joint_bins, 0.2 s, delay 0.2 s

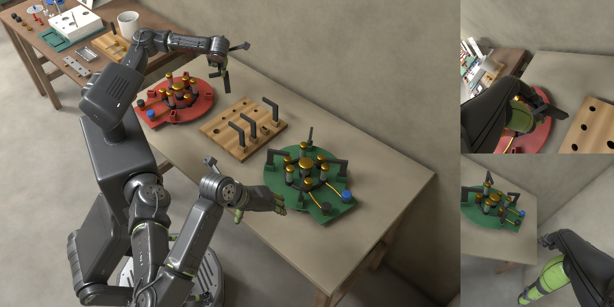R joints 62 107 -22 133 -76 83 -145, 298 -360 1154, 1 1 -100, 100 -1 1, 96, tips 15 -12 123, 21 106 124, 4 106 125, -13 107 122, -28 104 102. L joints 105 53 -98 98 66 -111 115, 502 372 1039, 1 0 -100, -21 -98 0, 5, tips 15 -35 124, 24 -54 125, 7 -55 125, -10 -43 56, -22 -42 51. Torso joints 407. Base. Camera 42 -886 2082, 23 61 -76, 91 -41 -6

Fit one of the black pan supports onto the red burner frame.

128 128 128 128 128 128 128 255 128 128 128 128 128 128 128 128 128 128 128 128 128 128 128 149 135 97 111 142 128 145 0 128 128 128 128 128 128 128 128 128 128 128 128 128 128 128 128 128 128 128
